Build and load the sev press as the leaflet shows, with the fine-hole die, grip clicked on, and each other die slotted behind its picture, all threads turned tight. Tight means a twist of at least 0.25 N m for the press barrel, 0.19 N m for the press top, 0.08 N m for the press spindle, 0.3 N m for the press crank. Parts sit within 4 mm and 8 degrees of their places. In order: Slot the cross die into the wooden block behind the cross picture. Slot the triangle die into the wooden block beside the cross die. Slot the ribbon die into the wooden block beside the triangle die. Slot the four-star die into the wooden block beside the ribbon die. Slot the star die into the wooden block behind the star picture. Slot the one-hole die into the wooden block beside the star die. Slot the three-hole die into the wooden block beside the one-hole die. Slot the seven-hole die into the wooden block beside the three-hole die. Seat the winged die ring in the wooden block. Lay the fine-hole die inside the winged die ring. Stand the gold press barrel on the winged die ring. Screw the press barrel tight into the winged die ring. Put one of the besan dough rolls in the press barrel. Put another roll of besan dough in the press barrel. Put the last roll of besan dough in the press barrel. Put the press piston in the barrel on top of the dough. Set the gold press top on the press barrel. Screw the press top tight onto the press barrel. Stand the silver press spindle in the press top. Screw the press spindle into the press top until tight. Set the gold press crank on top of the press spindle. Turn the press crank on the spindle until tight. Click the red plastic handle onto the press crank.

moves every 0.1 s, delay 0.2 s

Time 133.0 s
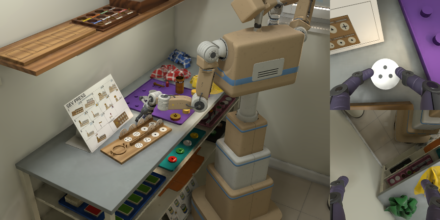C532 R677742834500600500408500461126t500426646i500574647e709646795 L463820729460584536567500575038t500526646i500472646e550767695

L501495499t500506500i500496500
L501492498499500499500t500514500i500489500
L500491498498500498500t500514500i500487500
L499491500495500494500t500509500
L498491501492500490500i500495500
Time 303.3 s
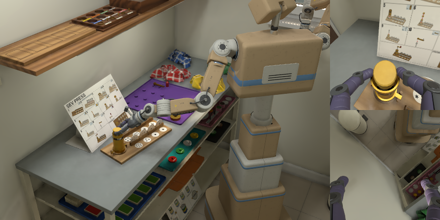C532 R719742810500600500402500481126t500426646i500574647e743646765 L438787649422561516520499598038t500528646i500473646e547741645

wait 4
L501498500
hold
L501498500
L501498500
hold
hold
Lt500498500i500503500
Lt500501500i500501500
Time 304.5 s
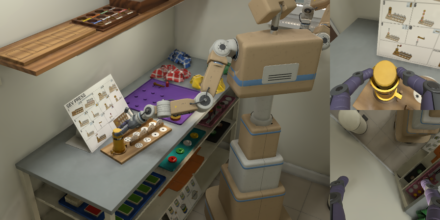C532 R719742810500600500402500481126t500426646i500574647e743646765 L438787650422561516520499598038t500528646i500473646e547741645

Lt500502500i500498500
Lt500504500i500496500
Lt500507500i500492500
hold
Li500496500
hold
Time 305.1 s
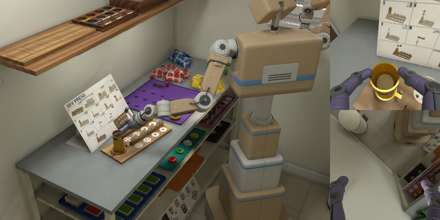C532 R719742810500600500402500481126t500426646i500574647e743646765 L438787650422561516520499598052t500535646i500466647e547741645

hold
hold
L501485500500502500500t500502500i500498500
L504474504500504499500
L514479521499511498500t500501500
L525493540498517498500
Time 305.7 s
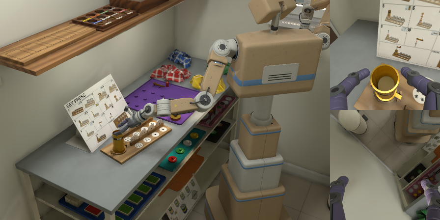C532 R719742810500600500402500481126t500426646i500574647e743646765 L439781652423561519524500597057t500538646i500464647e547739643

L531504550499518498500
L532510553500516498500
L531513554500515499500
L530514555500514499500
L530514555500514499500
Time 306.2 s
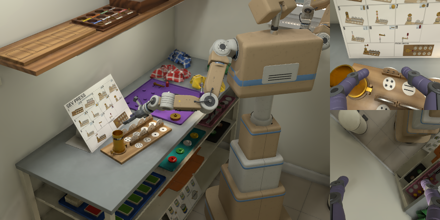C532 R719742810500600500402500481126t500426646i500574647e743646765 L454784676433564537549501587058t500538646i500463647e554743644

L531514555500513499500
L531513555500513499500
L530511555500513499500
L529510555501513499500
L529509556501513500500
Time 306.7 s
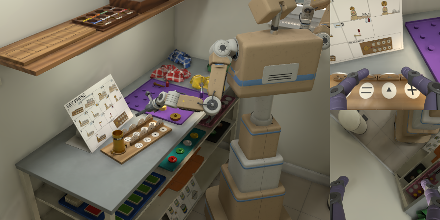C532 R719742810500600500402500481126t500426646i500574647e743646765 L470792706444565551568501573058t500538646i500463647e560751652

L529508555501513500500
L529507554501513500500
L529506554501513500500
L529506554501514500500
L528509554502515501500
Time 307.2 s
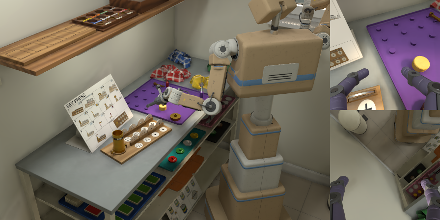C532 R719742810500600500402500481126t500426646i500574647e743646765 L486797737457565563583500556058t500538646i500463647e561758662

L526512549503516501500
L517517531502513501500
L508519514502509501500
L503513503501505500500
hold
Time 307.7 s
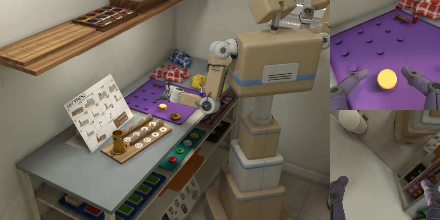C532 R719742810500600500402500481126t500426646i500574647e743646765 L497806759474562574594501533058t500538646i500463647e559762672

hold
hold
L499505500
L498512500
L498516500501500500500
